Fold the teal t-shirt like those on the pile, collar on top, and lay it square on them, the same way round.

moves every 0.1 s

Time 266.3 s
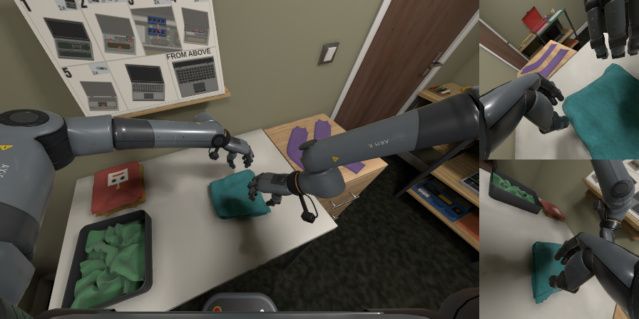C549 R518627320485599507409483538034t517521623i526572625m506572624r485573621e599515289 L501631363498600499404498473034t516478623i526428625m506428625r485428621e414549307 E500549

R506509505500484500500 L512509503500498501500
R505510506500484500500 L511509503500498501500
R504511506500485499500 L511509503500499501500
R504511506500485499500 L510509503500499501500
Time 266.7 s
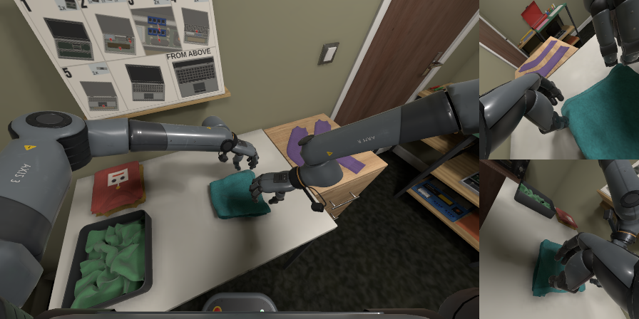C549 R521632323484599503403483516034t517521623i526572625m506572624r485573621e595517294 L506635364496600499404496471034t516478623i526428625m506428625r485428621e420551309 E500549

R503511506499485499500 L509508502500499501500e513501505
R503511506499486499500 L508508502500499501500
R502511506500487500500 L507508502500499501500
R501511506500487500500 L506507501499499501500
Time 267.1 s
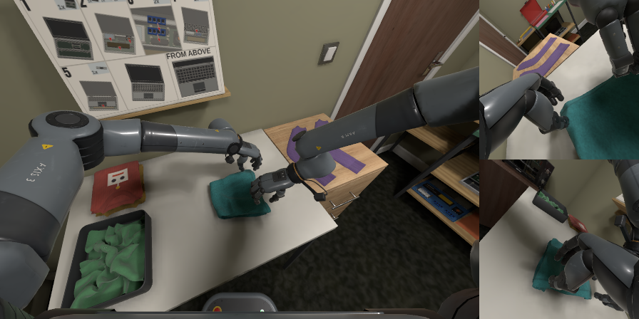C549 R522636325484599499401484494034t517521623i526572625m506572624r485573621e588519299 L510639365495600498405495470034t516478623i526428625m506428625r485428621e425552311 E500549

R501511505500488500500 L505506501500499501500
R501510505500488499500 L504506501500499501500
R500509505501489499500 L503505501
R499505503501494500500
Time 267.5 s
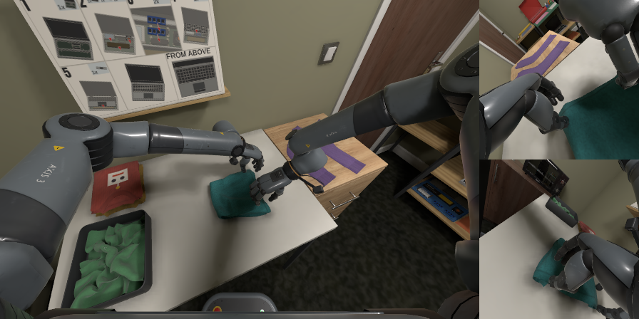C549 R522641327485599496404484477034t517521623i526572625m506572624r485573621e580522304 L512641366494600498405493468034t516478623i526428625m506428625r485428621e428554311 E500549

hold
R500500499500500500500
L501500499
hold
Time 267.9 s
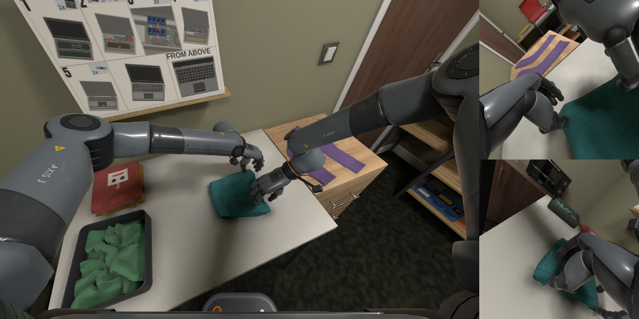C549 R522642328485599496404484475034t517521623i526572625m506572624r485573621e579523305 L512641366494600498405493468034t516478623i526428625m506428625r485428621e428554312 E500549

hold
hold
hold
R501502500e496500502 L501502500500500501500
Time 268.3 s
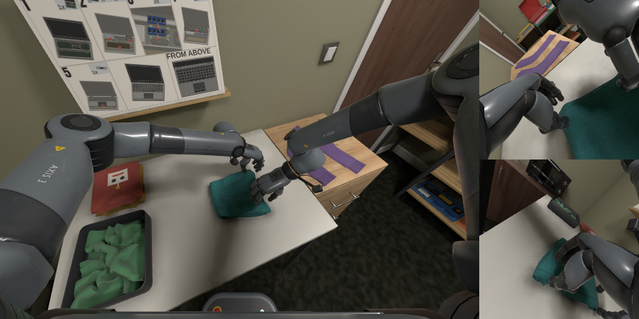C549 R522642327485599496404484475034t517521623i526572625m506572624r485573621e580523305 L512641366494600498405493468034t516478623i526428625m506428625r485428621e428554311 E500549

R503505499499500501500e495503503 L502504501499500502500
R503507499499500502500e497506503 L503507501499500502500
R503508499500500503500e501508502 L503508502499500503500
R503508499500500503500 L503508502499500504500
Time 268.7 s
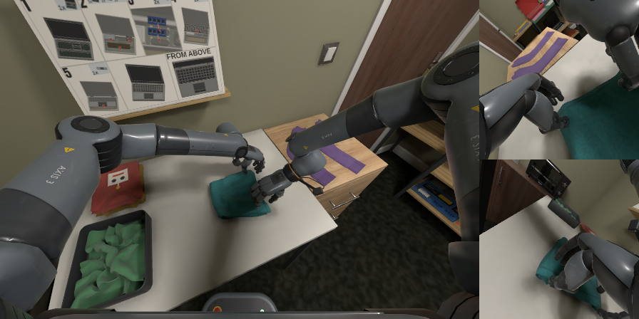C549 R523644327482598496405482475034t517521623i526572625m506572624r485573621e578525306 L513645366490599496406489469034t516478623i526428625m506428625r485428621e431555312 E500549

R503509498499500502500 L503508501499500503500
R502509499499500502500 L503508500499500503500
R501508500500500502500 L501508500
R501507500500500502500 L501507500500500502500
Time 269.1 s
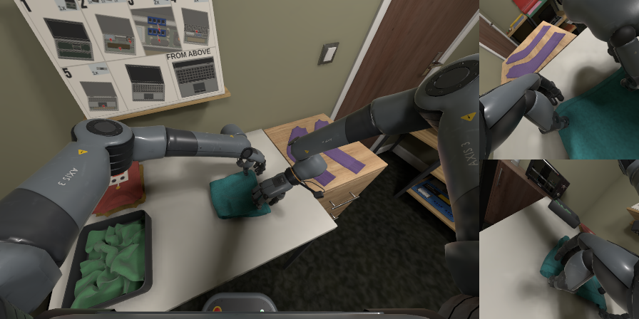C549 R524648327479598495405478476034t517521623i526572625m506572624r485573621e580530306 L514648366486599495406485469034t516479623i526428625m506428625r485428621e435558312 E500549

R501506499499500502500 L500506501
R501505500 L501504500500500501500
R500504500500500501500 L500503500500500501500
L500502500
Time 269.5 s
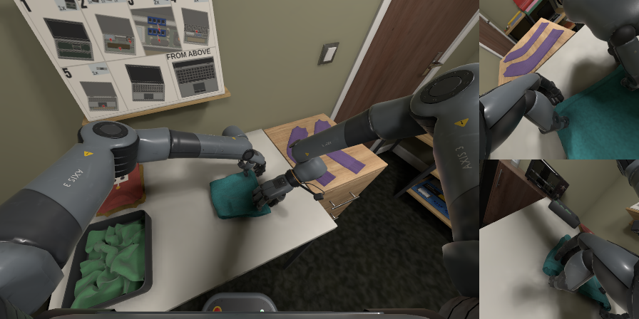C549 R524651327477597494406476476034t517521623i526572625m506572624r485573621e581533307 L514650366484599495407483469034t516479623i526428625m506428625r485428621e437559312 E500549

Lt501500501
hold
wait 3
Rt500503500i500496500m500496500r500497500 Lt500494500i500505500m500504500r500504500
Rt500504500i500495500m500495500r500496500 L500501500t500493500i499506500m500505500r500506500
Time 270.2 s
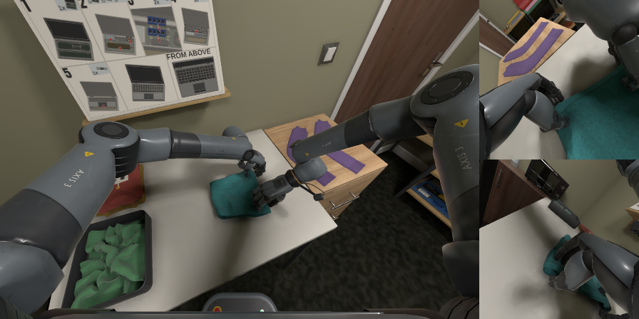C549 R524651327476597494406476476033t517522623i526571625m506571625r485572621e581533307 L514650367484599495407483469033t517478624i526429625m506429625r485429621e437559312 E500549

R501500500t500504500i500495500m500495500r500496500 Lt500493500i499506500m500505500
Rt500504500i500495500m500495500r500496500 Lt500493500i499506500m500505500r501506500
Rt500503500i500495500m500495500r500496500 Lt500493499i499506500m500505500r501506500
Rt500504500i499495500m500495500r500496500 Lt500493499i499506500m500506500r501506500
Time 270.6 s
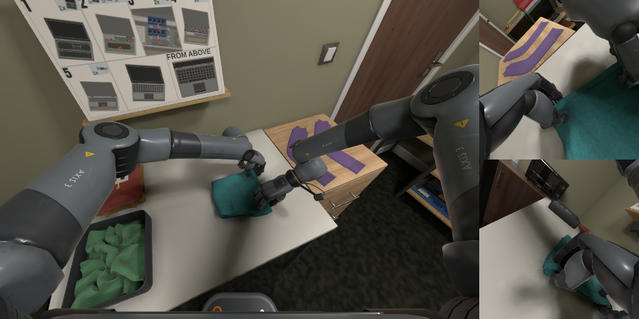C549 R525651327476597494406476476022t517527623i525565625m506565625r486567621e581533307 L514651367484599495407483469018t517470624i525437625m506435625r486436621e437559312 E500549

Ri499494500m500495500r500496500 Lt500493499i499507499m500506499r501506500
Rt500504500i499494500m500495500r500496500 Li499507500m500506500r501506500
Rt500504500i499494500m500495500r500496500 Lt500494500i499507500m500505500r501506500
Rt500504500i499493500m500494500r500496500 Lt500498499i499507499m500505500r501506499
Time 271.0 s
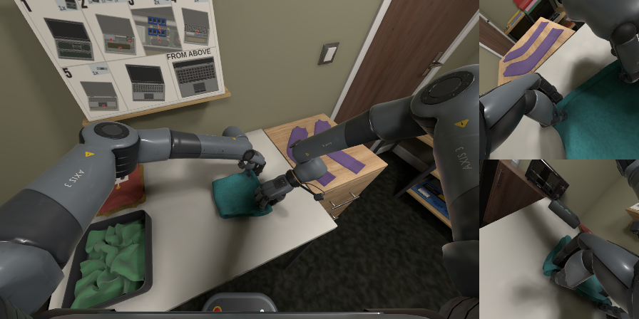C549 R525651327476597494406476476013t517530624i525559625m506560625r486563621e581533307 L514651367484599495407483469009t516467624i524442626m506441625r487443621e437559312 E500549

Rt500505500i499493499m500494499r500496500 Li499509498m500506500r501506499
Rt500505500i499492499m500494499r500496500 Lt501498499m500506500r501506500
Rt500506500i499493499m500494500r500496500 Li499507498m500506499
Rt500507500r500496500 Lt501495499i500504499r500503500
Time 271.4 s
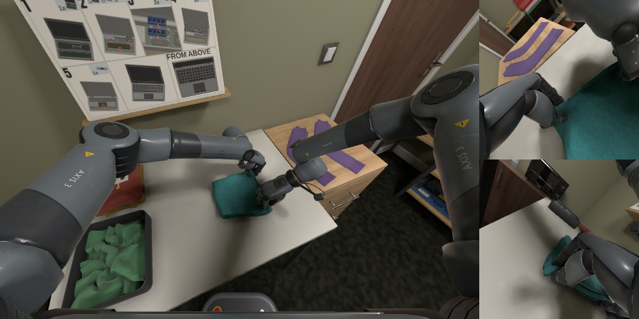C549 R525651327476597494406476476005t517532624i524553626m506555625r486558621e581533307 L514650367484599495407483469006t516470624i524447625m506447625r487450621e437559312 E500549

Rt500503499i500495498m500494499r500496500 Lt502480494i499511496m500505497
R500501500t501514496i499492497m500495497r501493500 Lt504468488i498519492m500508496
Rt503528489i499484493m500491495r501493500 Lt506461482i498523489m500510494
Rt505539481i498478489m500488493 Lt506462482i498523489
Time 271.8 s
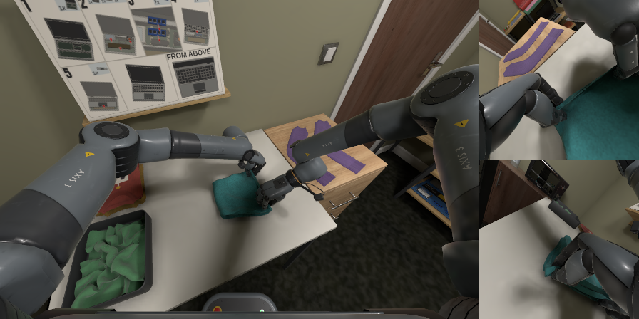C549 R525651327476597494406476476002t516534624i524551625m506552625r487551621e581533307 L514650367484599495407483469002t516467624i524449625m506449625r487452621e437559312 E500549

Rt506539481i498477489 Lt506462482m500511494
hold
R500501500 L501502500t506461481i498523488m500512494
hold
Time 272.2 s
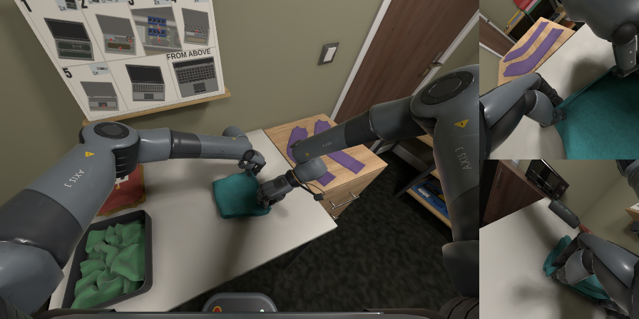C549 R525651327476597494406476476000t516535624i524551625m506552625r487548621e581533307 L514651367484599495407483469001t515467624i524450625m506449625r487452621e438559312 E500549

R501501500
R501502500 L501502501
hold
L501503500
R501502501
L501503500
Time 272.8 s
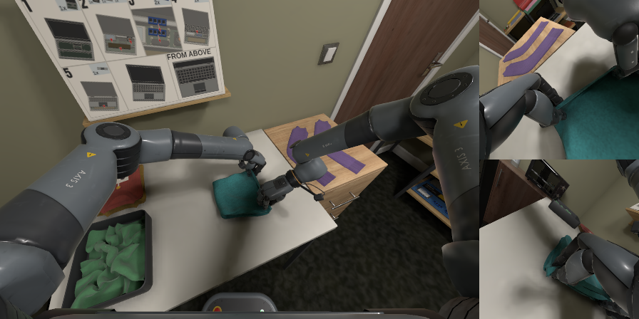C549 R525651327476597494406476476000t516535624i524551625m506552625r487548621e581533307 L514651367484599495407483469001t515466624i524449625m506449625r487452621e438559313 E500549

hold
R501502500
hold
Lt507462482
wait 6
R500499500 L500501500
R499496500 L498498499
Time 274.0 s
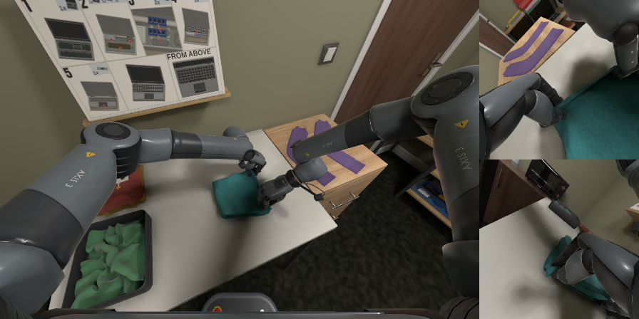C549 R525651327476597494406476476000t516535624i524551625m506552625r487548621e581533307 L514650367484599495407483469001t515466624i524450625m506449625r487452621e438559312 E500549

R497493500 L497494499
R496491499 L496491498500500499500
R495489498 L495489498
R495488498 L495488498500500499500
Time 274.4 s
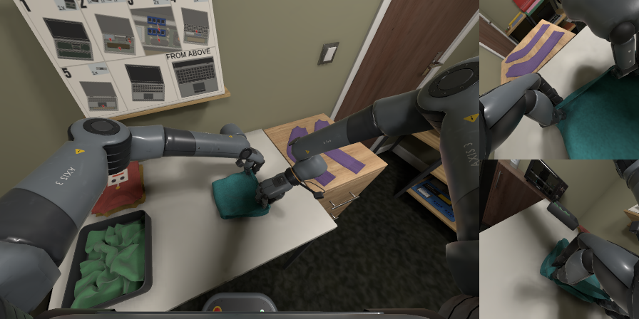C549 R523646326476597494406476476000t516535624i524551625m506552625r487548621e581530306 L512647366484599495406484469001t515466624i524449625m506449625r487452621e434557312 E500549

R495488499i498477488 L495488498500500499500
R496489499 L496488498500500499500
R496488499 L496488498e493488500
R495489499 L495488498500500499500
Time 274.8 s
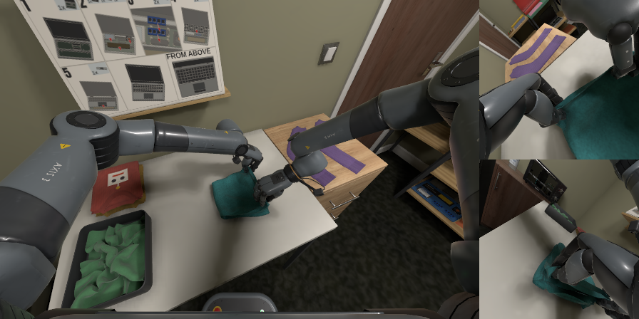C549 R521642326477597494406476476000t515536624i524551625m506552625r487548621e581525305 L510642365486599495406485469000t515466624i524449625m506448625r487452621e430553312 E500549

R495489499 L495489498
R496490498 L495490498
R496491499 L497491499
R497494499 L498493500
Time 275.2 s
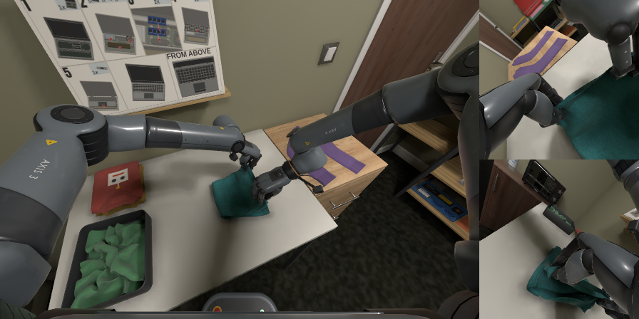C549 R519637326477597494406476476000t515536624i524551625m506552625r487548621e580522304 L508637365487599495406486468000t515466624i524449625m506448626r487452621e427550312 E500549

R499496500 L499496499
hold
hold
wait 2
R499506499 L501501500
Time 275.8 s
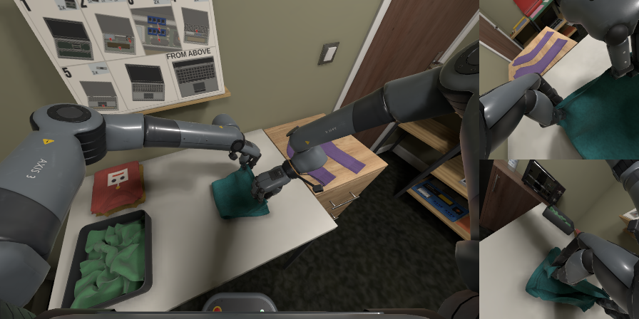C549 R519636326477597494406476476000t515536624i524551625m506552625r487548621e580521304 L508636364486599495406486469000t515466624i524449625m506448626r487452621e427549312 E500549

R498512499500500499500 L501503501
R498514499500500498500 L502503501
R499514499 L503503501500500499500
R499514499501500499500 L503502501
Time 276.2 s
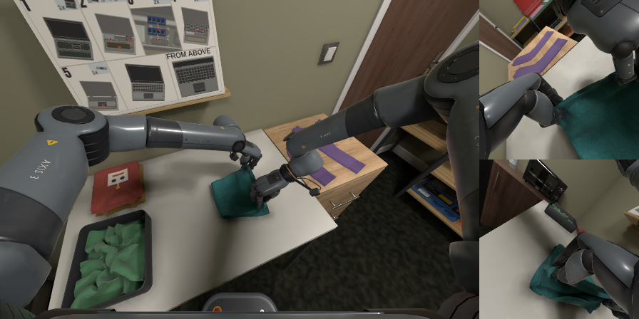C549 R519642325478597494406477476000t515536624i524551625m506552625r487548621e579525306 L509638365487599495406486469000t515466624i524449625m506448626r487452621e428550312 E500549

R499513499501500498500 L503502501
R499512499501500498500 L503502501
R499512500501500498500e492506504 L504503501
R499510499e490503504 L505503501
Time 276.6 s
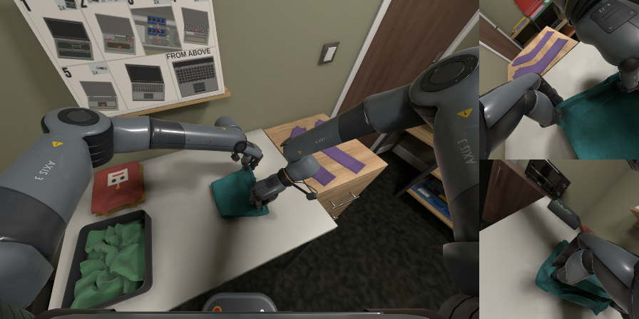C549 R518648325481598495405480475000t515536624i524551625m506552625r487548621e576528308 L511639365487599495406486469000t515466624i524449625m506448626r487452621e429551312 E500549

R500508499500500499500e489502504 L505502502
R500506499500500498500e494501502 L505502502
R500504500e497501501 L506502502
R502502500 L507501502
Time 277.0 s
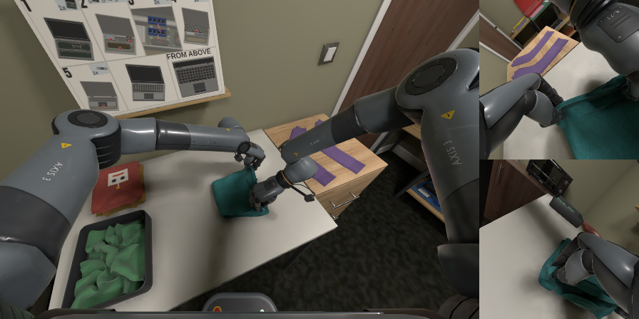C549 R518650325483598495405482475000t515536624i524551625m506552625r487548621e573529309 L513640366487599495406486469000t515465624i524449625m506448626r487452621e432553313 E500549

R505502501 L509501503
R508502502 L512502504
R510502502 L513501505
R512502503 L514500505
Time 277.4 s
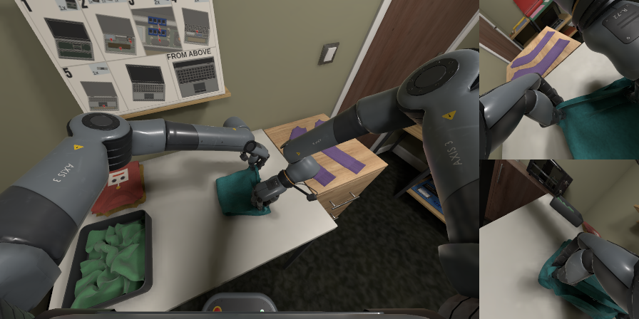C549 R521650326483598495405482475000t515536624i524551625m506552625r487548621e574529308 L518641367487599495406486469000t515466624i524449625m506448626r487452621e437554313 E500549

R514502504 L514500504
R515501504 L514501504
R515501504 L513501504
R514502503 L512501504
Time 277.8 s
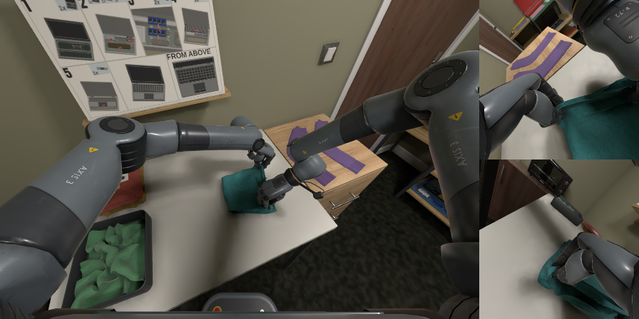C549 R525650327483598496405482475000t515536624i524551625m506552625r487548621e577529308 L523641369487599495406486469000t515466624i524449625m506448626r487452621e443557313 E500549

R513502503500500499500 L510501504
R511501503 L507501502501500500500
R509501503 L504501502
R508501502 L502503501
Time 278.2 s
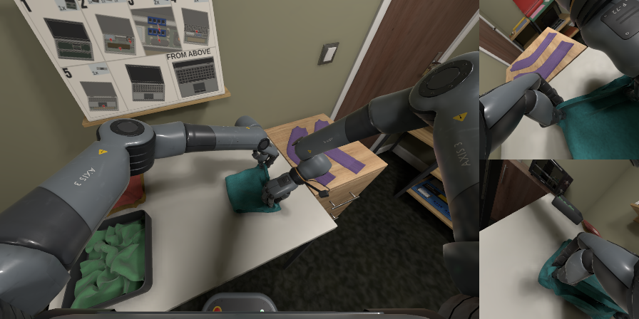C549 R530650329483598496405483475000t515536624i524551625m506552625r487548621e578529307 L527642370487599496406487469000t515465624i524449625m506448626r487452621e446558313 E500549

R507500502 L500504500500500499500
R506498502 L499505500
R505497502 L498506500501500499500
R504496501 L498507499501500498500
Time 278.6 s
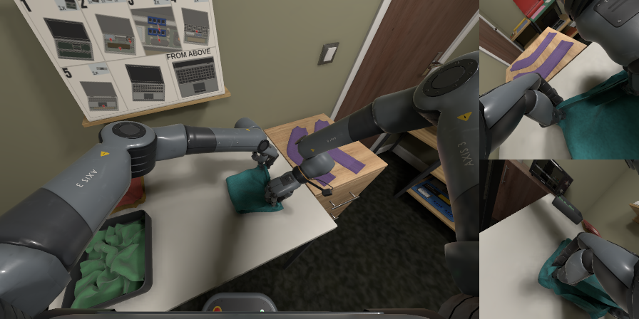C549 R533649329483598496405483475000t515536624i524551625m506552625r487548621e579528306 L527644370488599496406488468000t515465624i524449625m506448626r487452621e446559313 E500549

R504495501 L497508499e498502500
R503494501 L497508499500500499500
R502494500 L497508499500500499500
R502494500 L495509499500500499500
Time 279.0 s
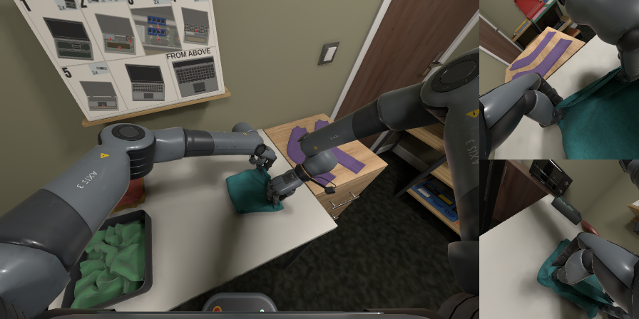C549 R534647329483599496405483475000t515536624i524551625m506552625r487548621e580526306 L526647370490599497406490468000t515465624i524449625m506448626r487452621e445561312 E500549

R501494500 L494508499501500499500
hold
R500499500 L499501499500500499500
hold
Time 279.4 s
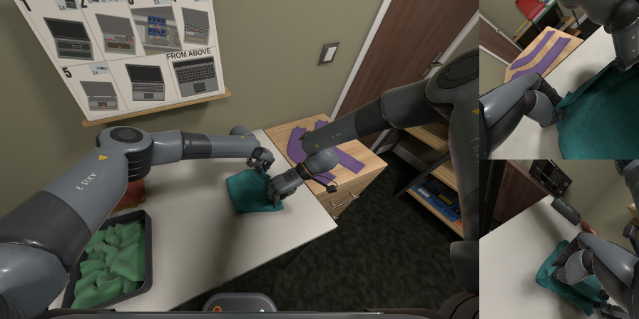C549 R535645330483599495405483475000t515536624i524551625m506552625r487548621e580525305 L524649370492600497406492468000t515465624i524449625m506448626r487452621e443562312 E500549

hold
hold
hold
hold
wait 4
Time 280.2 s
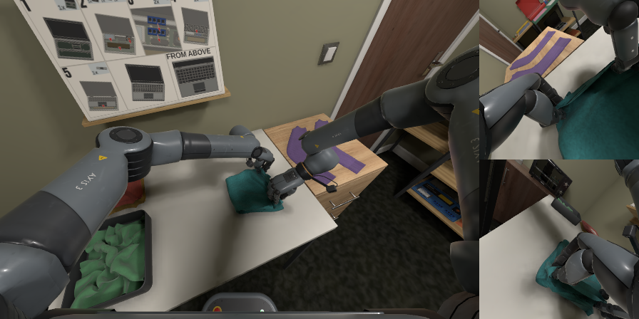C549 R535645330483599495405483475000t515536624i524551625m506552625r487548621e580525305 L524649370492600497406492468000t515465624i524449625m506448626r487452621e443562312 E500549

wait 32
R500499500 Li498523489
R501498500 L501500500t505475490i499513494m500504496r499494501
R501498500 L502499501t502497498i501494499m500489499r499486501
R502498500 L502499501t502514500i502481500m500480499r498477501
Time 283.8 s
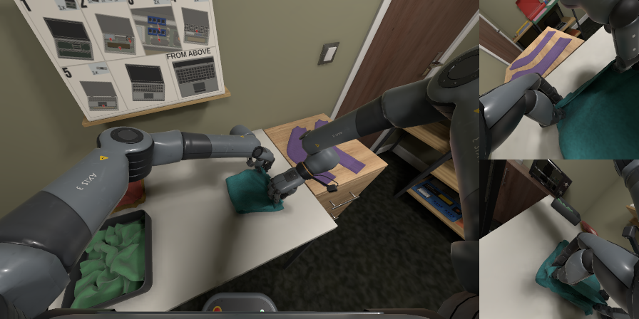C549 R535645330483599495405483475000t515536624i524551625m506552625r487548621e580524305 L524649370492600497406492468005t516464623i524444625m506442625r487443622e444562312 E500549

R502498500 L503499500t502518500i502479499
R502498501 L503499500t501518501i502482499m500487500r499491499
R502498501 L503499501t500507500i501492499r499494499
R502498501 L504499501t500501500i500499500m500498500
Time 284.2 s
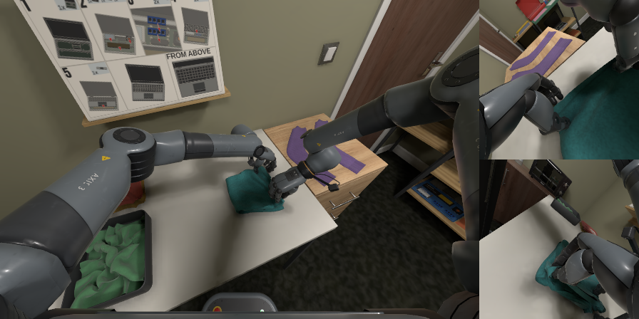C549 R536644330483599496405483475000t515536624i524551625m506552625r487548621e581524305 L526649370492600497405492468040t517482623i526425624m506426625r485428621e445562312 E500549

R503498500 L504499501
R503498500 L503499501
R503498501 L504499501
R503498501 L504500501
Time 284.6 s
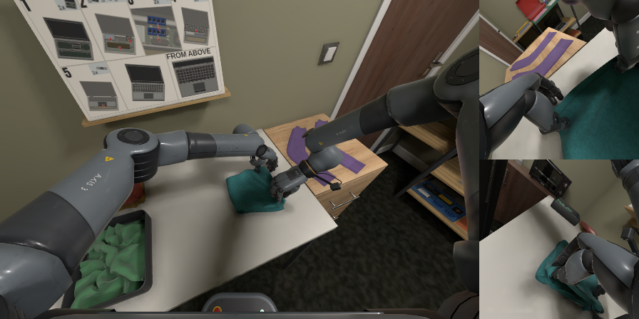C549 R537643330483599496405483475000t515536624i524551625m506552625r487548621e581523304 L527648371492600497405492468039t517481623i526426625m506426625r485425621e447563312 E500549

R503498501 L504500501
R503498500 L504500501
R504498501 L505500501
R504498501 L505500501
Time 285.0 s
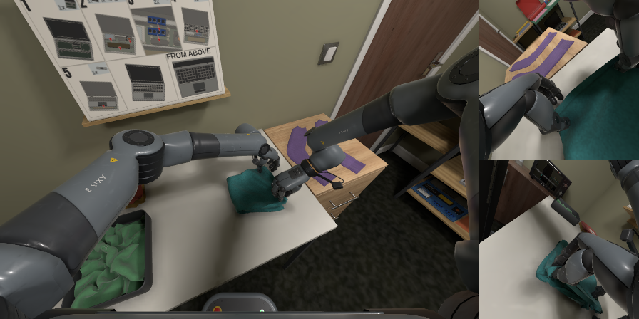C549 R538642331483599495405483475000t515536624i524551625m506552625r487548621e582523304 L529648371492600497406492468039t517481623i526426625m506426625r485425621e449563311 E500549

R504498501 L505500501
R505498501 L506500502
R505498502 L506500503
R505498502 L507500502
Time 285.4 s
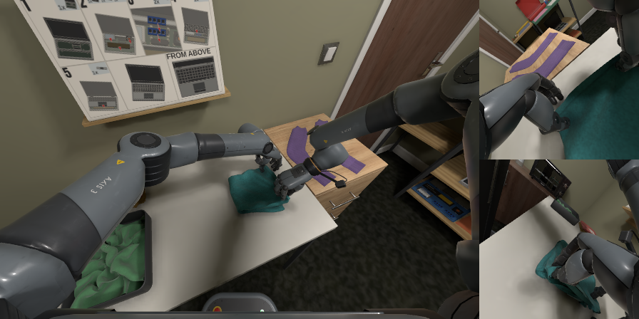C549 R541642331483599495405483475000t515536624i524551625m506552625r487548621e583522303 L532649372492600497406492468039t517481623i526426625m506426625r485425621e452564311 E500549

R506497501 L507500502501500499500
R506497501 L508501502
R506498502 L507501502
R507498502 L507500502
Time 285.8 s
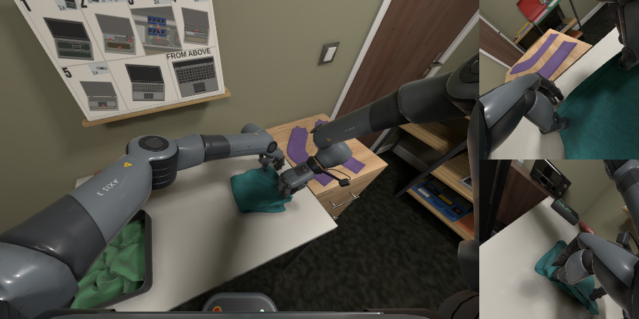C549 R543641332483599496405483475000t515536624i524551625m506552625r487548621e584522303 L535649373493600498405493468039t517481623i526426625m506426625r485425621e456566310 E500549

R507498502 L508500503
R507497502 L508501502
L505501501
hold
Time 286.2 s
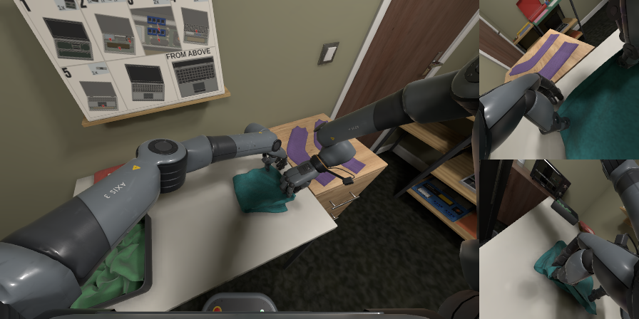C549 R546640333483599495405483475000t515536624i524551625m506552625r487548621e584522302 L538649373493600498405493468039t517481623i526426625m506426625r485425621e461567309 E500549

hold
R499500500
hold
hold
L501500501498500506500t500499500m500501500r500502500
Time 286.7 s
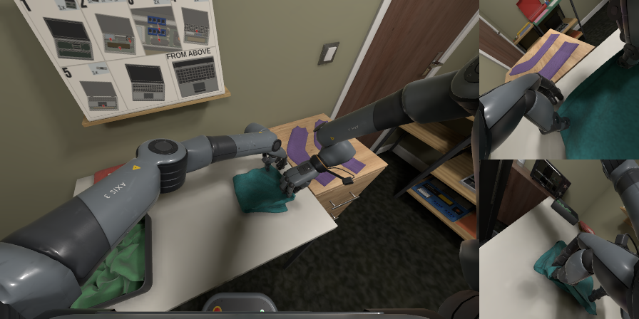C549 R546640333483599495405483475000t515536624i524551625m506552625r487548621e585522302 L538649374493600498405493468039t517481623i526426625m506426625r485425621e461567309 E500549

L502499502496500513500t500495500i500504500m500505500r500506500
L502499499497500511500
L500500497t500496500i500505500m500505500r500506500
L496500499t500496500i500504500m500505500r501506500
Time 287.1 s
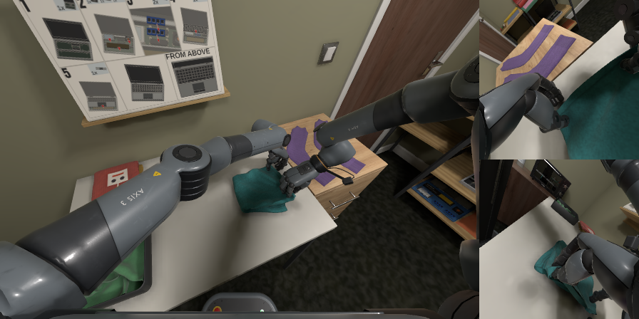C549 R545640333483598495405483475000t515536624i524551625m506552625r487548621e584522302 L537649373480598494407479469030t517476623i526430625m506431625r486432621e472567305 E500549

Li500504500m500505500r501506500
L497500500t499497500i500504500m500505500r501506500
L499500499t499496500i500504500m500505500r501506500
L499500499i500505500m500505500r501506500
